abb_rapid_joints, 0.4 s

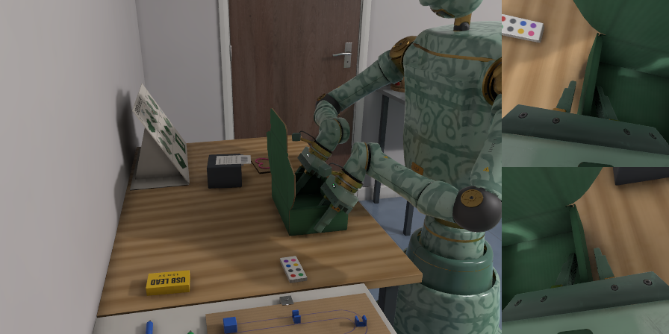R joints 56 32 -78 115 52 -105 112, 490 -114 30, 58 -3 -82, -4 -100 1, 33. L joints 50 32 -69 114 49 -102 100, 495 112 29, 57 -3 -82, -5 -100 0, 35. Torso joints 304. Base. Camera 844 1051 595, -17 -91 -38, -98 20 -3
T_ROB_R: MoveAbsJ [56.4,32.3,-78.0,114.6,51.7,-105.3,112.5], vmax, fine, tool0;
T_ROB_R: g_MoveTo 32.8;
T_ROB_L: MoveAbsJ [49.6,31.9,-69.2,114.1,48.9,-102.2,100.0], vmax, fine, tool0;
T_ROB_L: g_MoveTo 34.9;
Set_torso [304.1];
Set_base [0.0,0.0,0.0];

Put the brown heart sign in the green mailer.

T_ROB_R: MoveAbsJ [59.1,33.3,-73.6,124.5,69.0,-121.0,120.4], vmax, fine, tool0;
T_ROB_R: g_MoveTo 97.5;
T_ROB_L: MoveAbsJ [51.6,32.5,-64.4,124.3,65.5,-119.9,108.5], vmax, fine, tool0;
T_ROB_L: g_MoveTo 35.0;
Set_base [0.2,0.1,0.0];
